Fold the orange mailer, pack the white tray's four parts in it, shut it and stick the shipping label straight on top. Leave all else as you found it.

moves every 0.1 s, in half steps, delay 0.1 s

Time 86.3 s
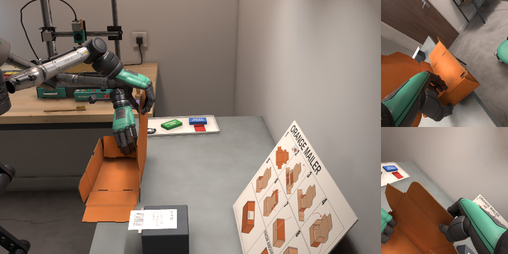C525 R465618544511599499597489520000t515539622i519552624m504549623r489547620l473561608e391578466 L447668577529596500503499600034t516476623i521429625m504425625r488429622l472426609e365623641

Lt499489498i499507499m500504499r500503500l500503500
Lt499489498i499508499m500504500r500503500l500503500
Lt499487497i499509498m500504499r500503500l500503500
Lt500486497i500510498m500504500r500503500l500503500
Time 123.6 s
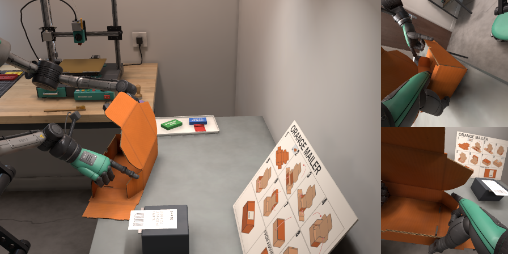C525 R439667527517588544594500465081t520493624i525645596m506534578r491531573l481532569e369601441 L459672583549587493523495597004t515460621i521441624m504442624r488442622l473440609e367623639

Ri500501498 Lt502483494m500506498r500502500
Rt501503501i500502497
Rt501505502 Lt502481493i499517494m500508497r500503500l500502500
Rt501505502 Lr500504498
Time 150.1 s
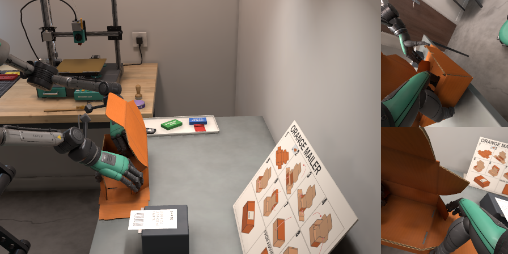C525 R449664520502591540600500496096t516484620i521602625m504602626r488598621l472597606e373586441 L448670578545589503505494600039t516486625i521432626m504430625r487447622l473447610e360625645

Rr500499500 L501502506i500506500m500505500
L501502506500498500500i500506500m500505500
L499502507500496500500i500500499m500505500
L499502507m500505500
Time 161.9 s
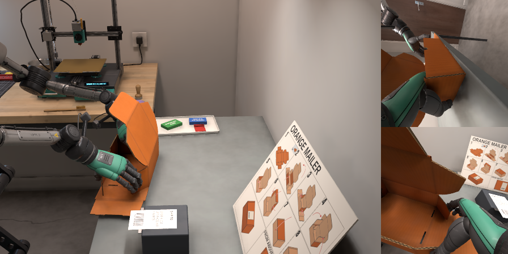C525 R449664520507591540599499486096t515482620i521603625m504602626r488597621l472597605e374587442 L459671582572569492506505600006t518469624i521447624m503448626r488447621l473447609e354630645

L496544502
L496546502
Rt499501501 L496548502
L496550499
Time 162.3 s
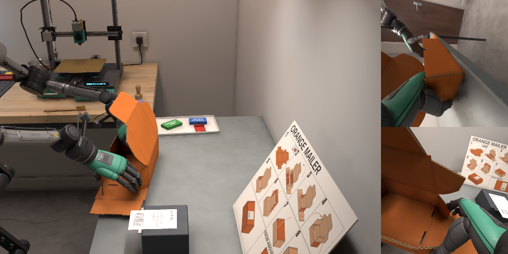C525 R449664520507591540599499486096t515482620i521603625m504602626r488597621l472597605e374588442 L459671582573568492507504600006t518468624i521447624m503448626r488447621l473448609e354630645

R507504503
hold
hold
L496540499493502497500t498489497i500503499m501505498l500501500
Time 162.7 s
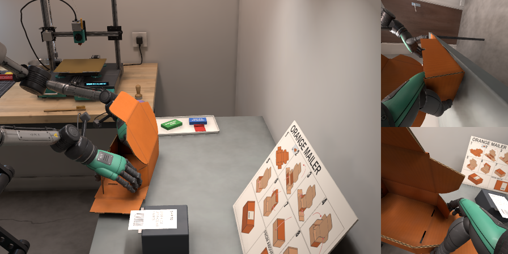C525 R449664520507591540599499486096t515482620i521603625m504602626r488597621l472597605e374588442 L459671582573568493508502600006t518468624i521447624m503448626r488447621l472448609e354630645

Rt501500500 L496532499497504500500t500477491i499509496m501508496r500502499
L498522496499504502500t502465483i499516493m501512494r500503499l501502499
L500512497505506497500t504464481i499516492m501512493r500503499
L500510497508504496500t505462481i497517492m502514494
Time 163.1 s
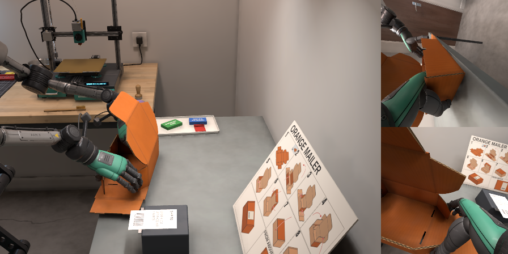C525 R449664520506591540599499486096t515482620i521602625m504602626r488597621l472597605e374588442 L459672582569572493508502600003t516467624i522448624m503448626r488448621l472449609e355629645

L500510497508502499500r501502499
L500508497507502498500i499518491m502514493r501503499l499500500
Lr500502499l499500500
L500508497502500497500
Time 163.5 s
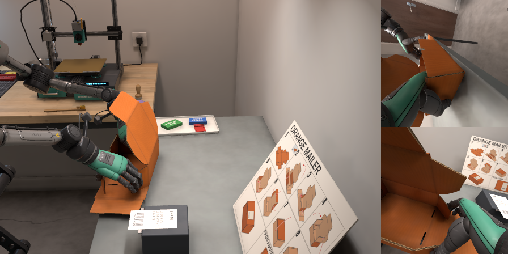C525 R449664520506591540599499486096t515482620i520602625m504602626r488597621l472597605e374588442 L459672582569573497510495599003t516467624i520448624m504449626r488449620l473450609e356628645

L501506498501500498500
L501506498
hold
hold
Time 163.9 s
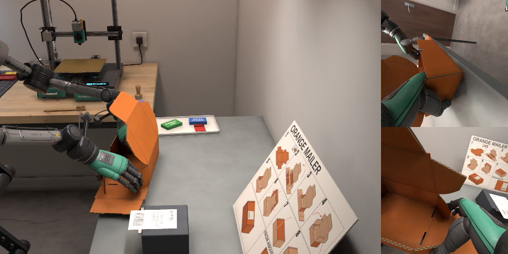C525 R449664520506591540599499486096t515482620i520602625m504602626r488597621l472597605e374587442 L459672582569573497510494599003t515467624i519448624m502449626r488450620l472450609e357628645

L498512499499500494500
L497516500499500492500
L497522500499500489500t505462480m503512493r500500501l501501500
Rt500501500 L497530500499502489500
L494536501498502486500m502513493r501503499
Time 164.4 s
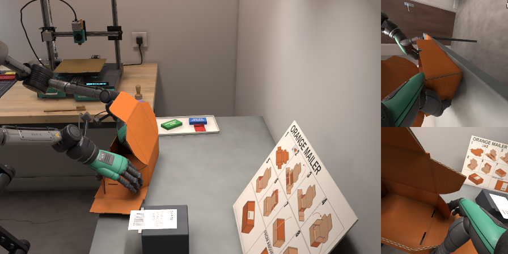C525 R449664520507591540599499486096t515482620i520602625m504602626r488597621l472597605e374587442 L459672582572570497509495599003t515467624i520448624m505449626r488449621l473450609e355629645

L494542501498502486500
hold
L496542502500504487500
hold
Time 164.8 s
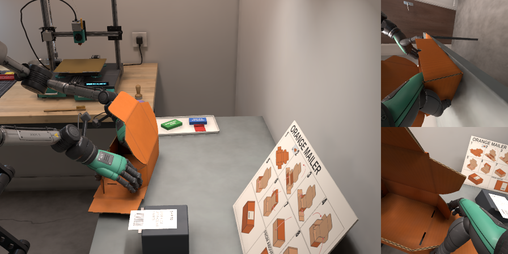C525 R449664520507591540599499486096t515482620i521602625m504602626r488597621l472597605e374588442 L458672582572569498508494599003t515467624i520449624m501449626r488450620l473451609e355629645

hold
L496544502t505465483i500516493m504512494
L496548502t504472488i500512495m503510495r500501500
Lt502479493i500508497m501508496l500499500
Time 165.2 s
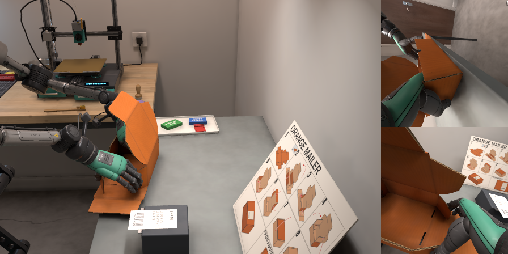C525 R449664520507591540599499486096t515482620i521602625m504602626r488597621l472597605e374588442 L459672582572569498509494599003t515467624i520448624m504449626r488450620l473451609e355629645

L495548503497504488500t501482494i500506497m498507496r499500500
Lt501485495i501505498
L495548503t501487496i500504499m500506497l500499501
Lt501488497i500503499
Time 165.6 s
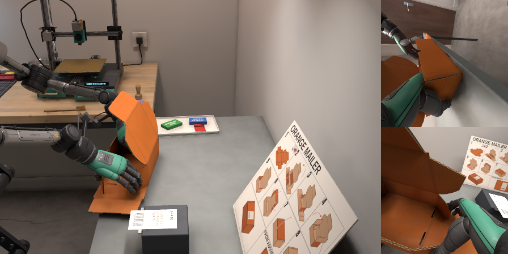C525 R449664520507591540599499486096t515482620i521602625m504602626r488597621l472597605e374588442 L458672582572569498509494599004t515468624i521448624m503449626r487450621l473450609e355629645

Lt501489497i500502499m501505497
Lt501490498m501505498
Li500501500l500501500
Lt501491498
Lm501504498
L496546502
L496536502499506492500
L497524500498506499500t501492498
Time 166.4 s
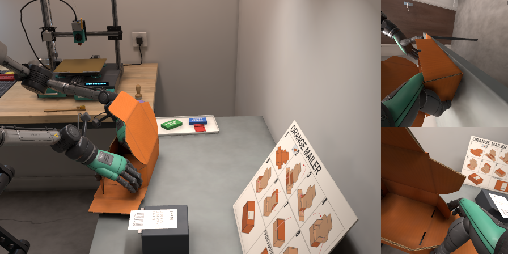C525 R449664520507591540599499486096t515482620i521602625m504602626r488597621l472597605e374588442 L458672582572569498509494599005t515469625i521448624m504449626r487450621l473450609e355629645

R506506502 L500512500497504507500
R503508502 L500502500496502517500
R502512501 L502498501494500523500
R500514503 L500498500493500525500
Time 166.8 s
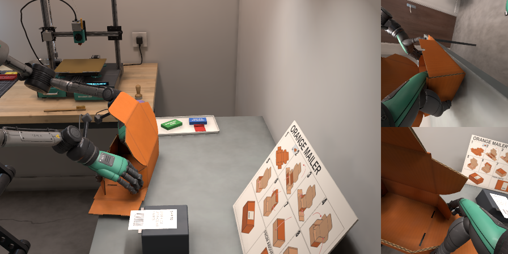C525 R450665520506591540599499486096t514482620i521602625m504602626r488597621l472597605e374588442 L458672582564577496511496599005t514469625i521448625m504449626r487450621l473450609e358628644

R500514503 L499498502495500516500
R500510503 L497500500499500504500
R500506500 L498502499498500486500
L500502500495500471500
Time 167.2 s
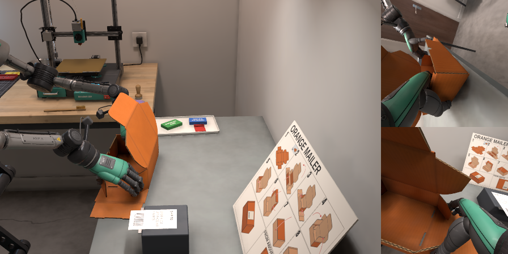C525 R450667520506591540599499486096t514482620i521602625m504602626r488597621l472597605e374589443 L458672582558581494511499599006t514469625i521448625m504449626r487449621l473450610e361626643

L501502498496500463500e465516518
L503504500496500466500
L503514500497500478500
L502528501t497491497r501500500
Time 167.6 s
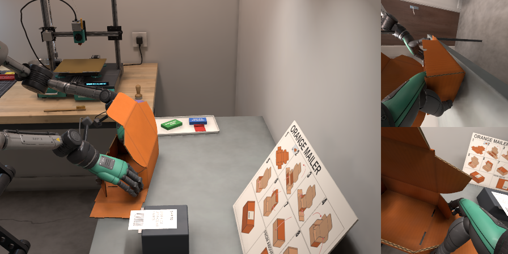C525 R449667520506591540599499486096t515482620i521602625m504602626r488597621l472597605e374589442 L459671581574567492510500599006t518470625i521448624m504450626r487449621l473450610e355629646

L500538503t497491497
L500542503
hold
L498538503
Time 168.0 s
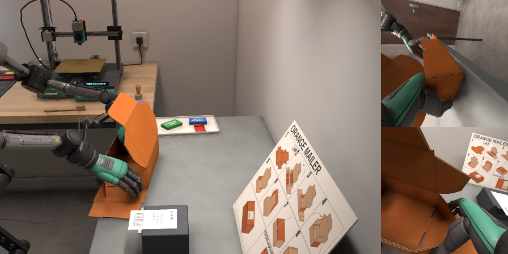C525 R449667520507591540599499486096t515482620i521602625m504602626r488597621l472597605e374589442 L459672581573568493509500600006t518470624i521448624m504450626r488449621l473450610e355629645

hold
hold
L498542503
L498544503
L498548503
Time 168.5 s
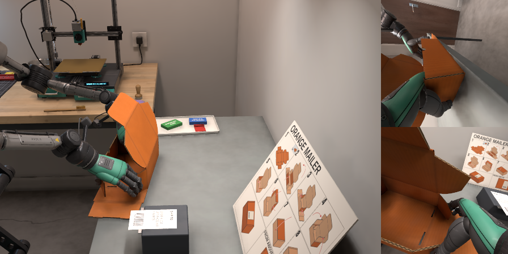C525 R449667520507591540599499486096t515482620i521602625m504602626r488597621l472597605e374589442 L459672581572569494509500600006t517470624i521448624m504450626r488449621l473450610e355629645

L498550503
hold
hold
hold
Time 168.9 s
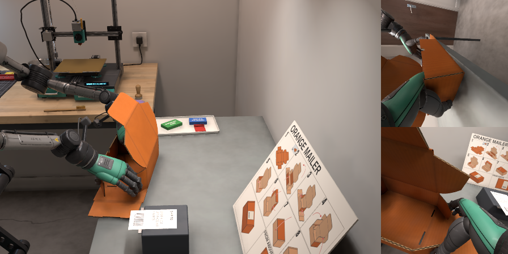C525 R449667519507591540599499486096t515482620i521602625m504602626r488597621l472597605e374589443 L459672581573568495510497599005t517470624i521448624m504450626r488449621l473450610e355629645

L497536500495500496500
L497524500496498502500
L500510497496496505500
L501496498501498506500
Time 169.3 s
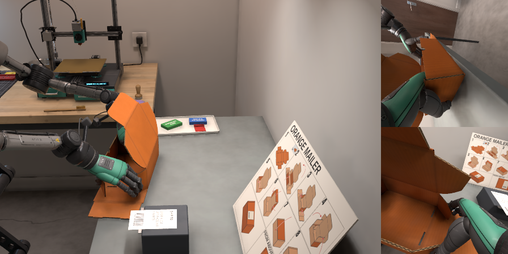C525 R449668520506591540599499486096t515482620i521602625m504602626r488597621l472597605e374590442 L458673581569573497508497600006t514469624i521448624m504449626r488449621l473450610e356628645

L501492498501498511500
L503492500499500517500
R499500502 L503494500495504519500
L503494500491508518500
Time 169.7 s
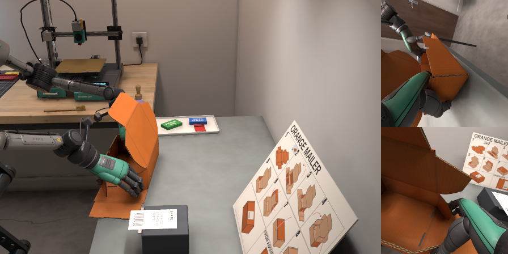C525 R450667520506591540599499486096t514482620i521602625m504602626r488597621l472597605e374589442 L459672581559580497508498600006t515470624i521448625m504449626r488449621l473450610e360626643

L502496501487510513500
L500498503485510506500
L498500503489506491500
L494502501494502482500
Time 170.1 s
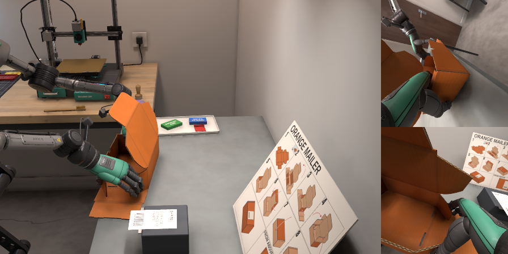C525 R450668520506591540599499486096t514482620i521602625m504602626r488597621l472597605e374589442 L459671581556582486515507599006t515470624i521448624m504450626r488449621l473449610e361627642

L496504499497500478500
L496504499499500479500
L497506500498500483500
L497510500499500489500
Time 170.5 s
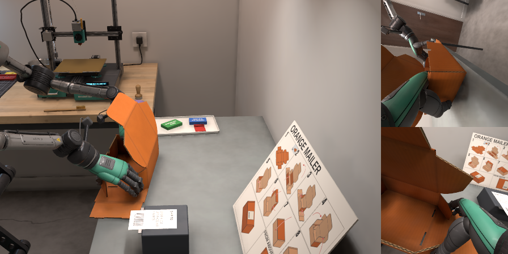C525 R449667520507591540599499486096t514482620i521602625m504602626r488597621l472597605e374590442 L458671581567573485515506599006t515470624i521448624m504449626r488449621l473449610e356629644

hold
Lt499491498l501502499
Lt498491498
hold
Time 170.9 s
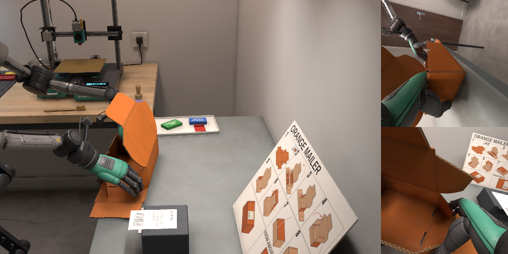C525 R449668520507591540599499486096t515482620i521602625m504602626r488597621l472597605e374590442 L458671581567572485515506599006t515470624i521448624m504450626r488449621l473449610e356629644

Lt498489497
L497516500t499483495i500504498m500505497
L497522500t500480494i500506498m500506497r500501499
L497526500l502502499
L497530500t502480494i499506498m501507497l500502499
L496534499
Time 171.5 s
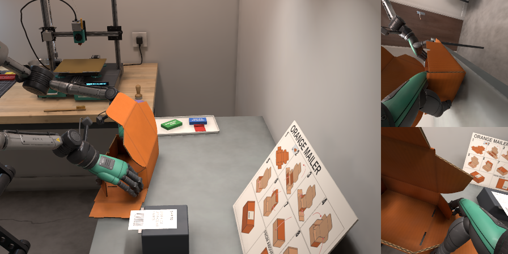C525 R449667520506591540599499486096t515482620i521602625m504602626r488597621l472597605e374590443 L459671581567573486515506599004t515469624i521449624m503450626r488449621l473449610e356629644

L494536501499502492500l500501499
L494536501l501502499
hold
Ll501501500
hold
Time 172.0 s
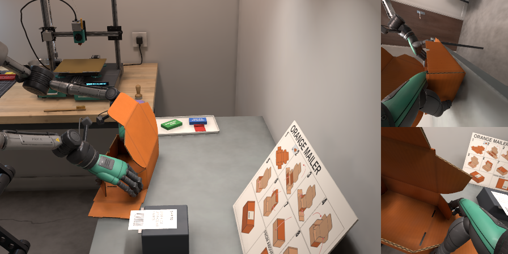C525 R449667520506591540599499486096t515482620i521602625m504602626r488597621l472597605e374590443 L459672581566574486514506599004t515469624i520449624m504450626r488449621l472449610e357629643

hold
L494540501
L494544501
L494550501
L493554502
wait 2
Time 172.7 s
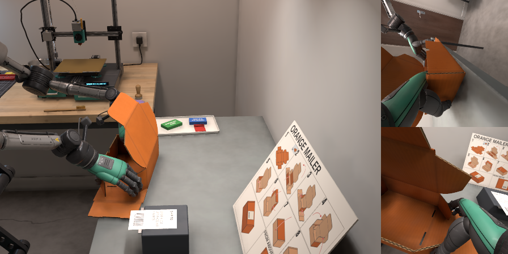C525 R449667520507591540599499486096t515482620i521603625m504602626r488597621l472597605e374590443 L458672581566574486514506599004t515469624i520449624m504450626r488449621l472449610e357629643

hold
L494540501500502497500t501490497i500503499m500503498r500501500l500501500
Rt501500500i500501500 L497526500500498503500t501500500i500501500m500501500r500501500l501500500
Rt500499499m500501500r500501500l500501500 L498510499501496506500t501501500i500499500m500499500r500499500l500499500
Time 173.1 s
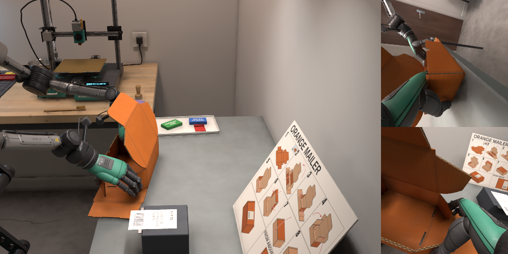C525 R449667520507591540599499486096t515482620i521603625m504602626r488597621l472597605e374590442 L458673581564576488513505599005t512469624i520449625m504449626r488448621l472449610e358629643

Rt500498499i500502500m500502500r500502500 L500498500499496507500t502501500i500498500m500498500r500498500l500497500e503490505
Rt500497499i500502500m500503500r500503500l501500500 L502494501499498507500t501501500i500497500m500498500r500497500l500497500
Rt498497498i500502499m500504499r500504500l501502499 L502492501499498507500t501502500i500497500m500497500r500496500l500497500
Rt502493495i500512493m500513493r500513498l500506497 L500494503501498506500t501502500i500496500m501496500r500496500l500497500
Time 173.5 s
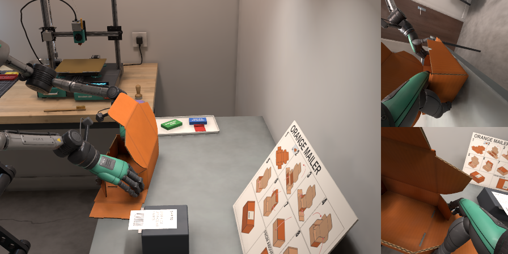C525 R450668520506591540599499486096t514478618i521605624m504605626r488600622l472598605e374589443 L458672581559580489510506599012t514473625i520446625m504447627r488446621l472446610e359627643

Rt501487489i500519488m500512493r500517493l500509495 L500496503502498504500t501501499m501497499
Rt499490490i501518486m500512492l500511493 L500500503504498501500r500499500
Rt500496496i501507495r500509494l500513490 L500500503504498501500i500500499m500501500
Rt500501501i500499501r500507496l500509493 L499500502503498500500
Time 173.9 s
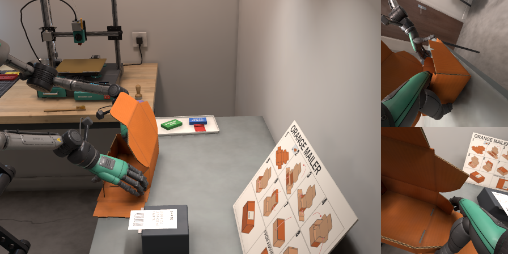C525 R450668520506591540599499486096t514466608i521624612m504619617r488616615l472610599e374589443 L458672582557582492509504600018t515476624i520442625m505443626r488443621l472443610e360626643

Rt501501502l500505495 Lt500496500i500498500m499501499r500497501l501495499
Rr500502499l499503497 L500500500t501490499i500501500m499502498r500503501l501500499
Ri500499501 Lt501485497i500505499m500504497r500505501l500503500
Rt500504503 Lt501483496i500507498m500505497r500506500
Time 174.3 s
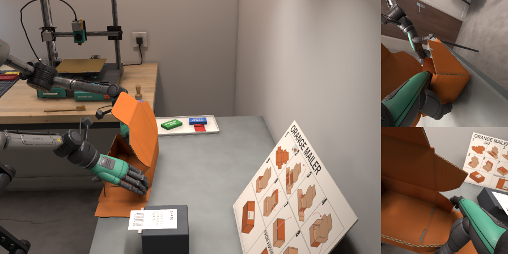C525 R450668520506591540599499486096t515467610i521622614m504621616r487622612l472618592e374589443 L458672582557582493508503600015t515472624i520442624m504444626r488443622l473442609e360626644

Rt500503502i500498501r500497502l500498502 Lt500490498i500504499m500505498l500503500
R497500500t500504503i500496502m500499501r500494504l501495505 Lt500496499r500503499l501502500
R496500499t500502501 Lt500498500i500500501m500501501
R496500499t500503502m500498501 Lt500499500i500499501l500501500
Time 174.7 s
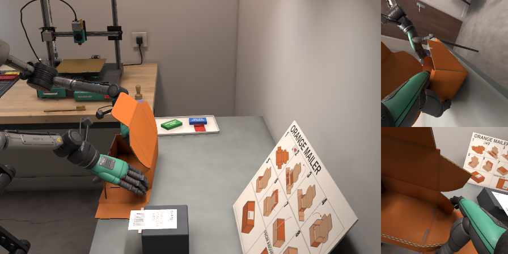C525 R450668520506591540599499486096t515470612i521620615m504621616r488619614l472616593e374589442 L458672582557582493508503600006t515467623i521446624m504446624r487447622l472446609e360626644

Rt500503502i500498501r500498501l500498502 Lt499500500i500498501m501500500
Lt499501500r500502499
Ri500498501m500499501r500499501
Rt500502502i500497502m500498502r500498501l500498501 Lt500501500i500499500
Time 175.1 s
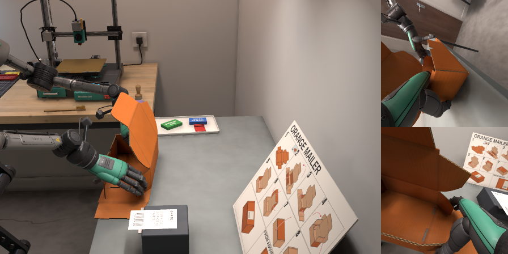C525 R449668520506591540599499486096t515474615i521617616m504619617r488615617l472612597e374589442 L458672582557582493508503600010t515470624i521444625m505446625r487447622l472447609e360626644

Rt500504502i500499500m500500499r500507495l499506495 Lm499500500
Rt500506503i500495503m500496502r500497502l500498502
Rt500504501i500501499m500501499r500505497l500505495 Li500499500
Rt500501500i500497502m500497503r500495504l500493505 Lt500499500i500496500m500496500r500496500l500497500
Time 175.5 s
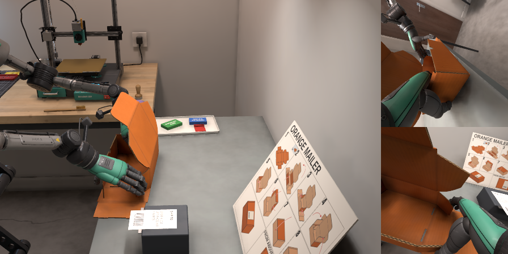C525 R449668520506591540599499486096t515479617i521614618m504617618r488616616l472613596e374589442 L458672582557582493508503600012t515471624i521443625m504446625r487447622l472447609e360626644

Rt500499500r500494504l500495504 Lt500499500m501496500r501496500l499495501
Rt500497499i500500501m500499501r500500499l499501499 Li500496500m501496500r501496500l499494501
Rt500498499i500499501m500498501r500495502l500499501 Lt500499500i500496500m501496500r501496500l499494501
Rm500498501 Li500496500m501496500r500496500l500495501
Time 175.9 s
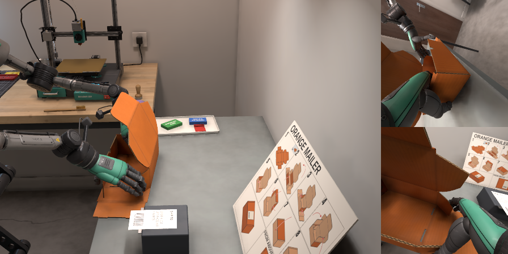C525 R449668520506591540599499486096t515478617i521614619m504615620r488614617l472608600e374589442 L458672582557582493508503600018t515472624i521438625m505440625r488443622l471441610e360626644

Li500496500m501496499r500496500l500495500
Li500495500m500496499r499496500l500495500
Rt500499500r500499501 Li500495500m499496499r499495500l501495500
Li500495500m499496499r499495500l500494500
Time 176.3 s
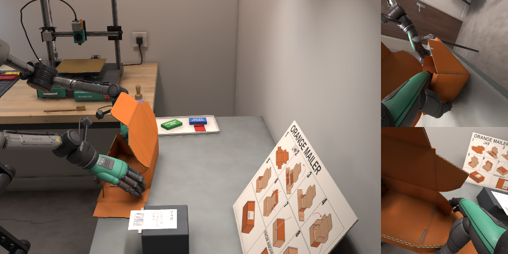C525 R449668520506591540599499486096t515477616i521613619m504613621r488609620l472606601e374589442 L458672582557582493508503600023t515473625i521433625m505435625r488438622l471435611e360626644

Li500494500m499495500r499494500l501495500
Li500493501m500494501r499494501l501495500
Li500492501m500493501r499494501l501495499
Li500492501m500494501r500494500l501496499
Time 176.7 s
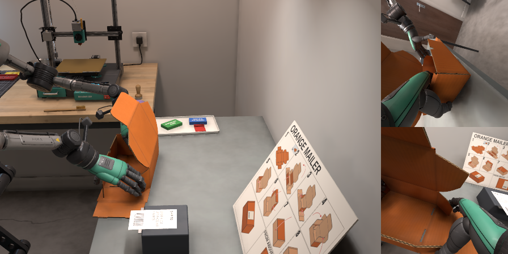C525 R449668520506591540599499486096t515476616i521613619m504613621r488608621l472606601e374589442 L458672582557582493508503600032t515473625i521424626m504428625r486430623l472428611e360626644

Li500496499m500494500r500495500l501495499
Li500499499m499494500l500494499
Li500501500m499494500
hold
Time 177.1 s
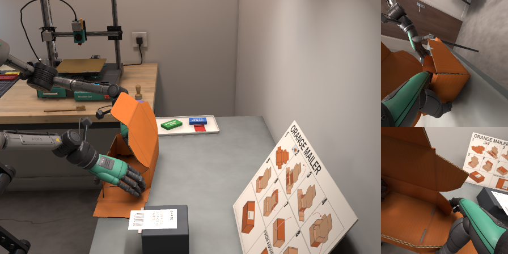C525 R449668520506591540599499486096t515476616i521613619m504613621r488608621l472606601e374589442 L458672582557582493508503600039t515473625i521418625m504420625r486424623l473421609e360626644

Li501503500m501500500
Li501505499
Ri501500500m500501500r500501499l500501499 L498500499501500496500m500502500
Ri500502499m500503499r500505497l500505497 L497502500500500490500i500504499
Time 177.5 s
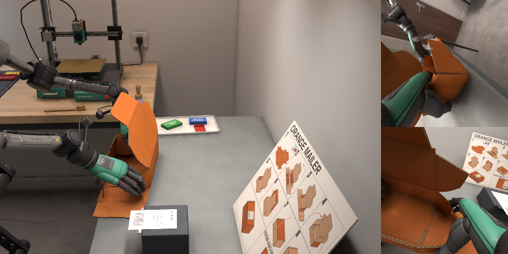C525 R449668520506591540599499486096t515476616i521613619m504613621r488608621l472606601e374589442 L458672582557582493508503600039t515473625i521420625m504418625r486424623l473420609e360626644

Ri500503498m500504498r500509495l500507495 L497506500500500487500m500501500
Rr500508495 L497506500498500486500i499501500
Rl499506495 L497508500498500486500i498500501
Ri500501500 L497512500499500489500
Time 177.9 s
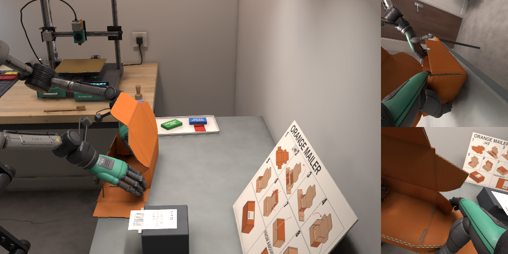C525 R449668520506591540599499486096t515476616i521616618m504617619r488616616l472612597e374589442 L458672582563577493508503600037t515473625i521422625m504419625r486424623l473420609e357627645

L497516500500502490500
L496520502499502492500i502497500
L496522502i503496499
L496524502499500494500
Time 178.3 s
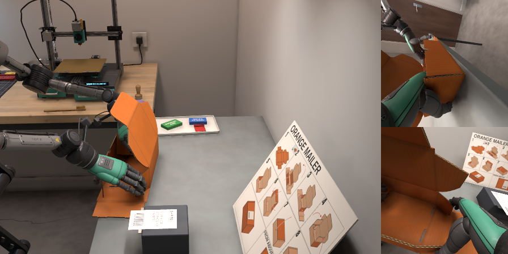C525 R449667520506591540599499486096t515476616i521617618m504617619r488618615l472613596e374589442 L458673582568573492508503600039t515473625i521420626m504419625r486424623l473420609e356629645

R502500501 Li502499500
Li501500501m500501500
Li500502501m499502500
Li500502501
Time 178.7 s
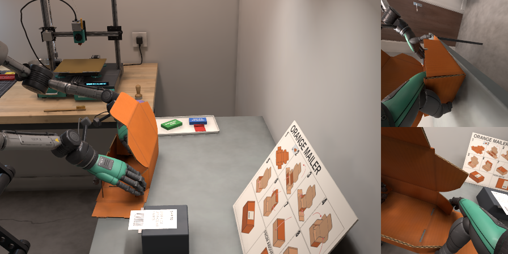C525 R449667520506591540599499486096t515476616i521617618m504617619r488618615l472613596e374589442 L458673582568573492508503600039t515473625i521419625m504419625r486424623l473420609e355629645

hold
Ri501499500
hold
R506500502
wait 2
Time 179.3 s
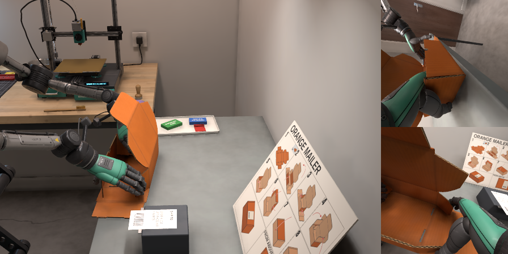C525 R449667520506591540599499486096t515476616i521616618m504617619r488618615l472613596e374589442 L458673582568573492508503600039t514474625i521420626m503420625r486424623l473420609e355629645

hold
Rt500501501 L498528503500502490500
L495530503500502484500
L495534503501502483500
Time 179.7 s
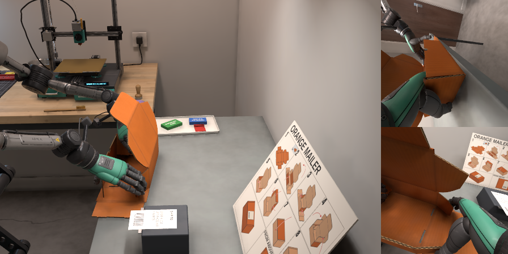C525 R449667520507591540599499486096t515477617i522616617m504617619r488618615l472613596e374589442 L458672582570571492508503600039t515474625i521420626m503420625r486424623l473420609e355629645

Rt501501500 L493538505499502482500m502499500
L492540504499502482500
L492542504m501499500
Rt500499500i499500500 Lm499500500
